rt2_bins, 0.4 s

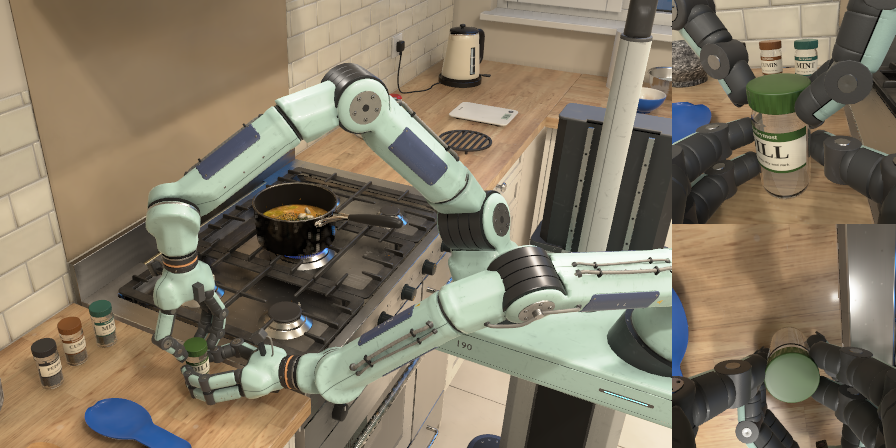R 528 -590 91, 0 0 -100, -98 19 0, 32, tips 0 -23 176, 15 29 178, -15 32 178. L 520 -580 38, 18 -96 -21, -98 -18 0, 35, tips 0 29 176, 15 -29 178, -15 -29 178. Camera 1282 135 911, -76 -43 -49, -49 87 0

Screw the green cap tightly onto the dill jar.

0 128 128 128 128 128 128 199 128 106 137 128 147 134 128 147 133 128 128 128 128 128 128 192 128 150 136 128 108 135 128 108 135
